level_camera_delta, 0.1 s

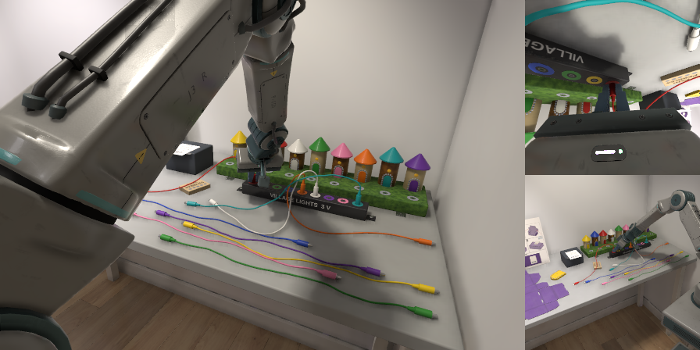R -13 326 766, -13 77 63, -98 0 -20, 11. Base. Camera 1228, 1 38 92, 100 -3 0

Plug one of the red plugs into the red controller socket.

R500500499500500500511 B500500500
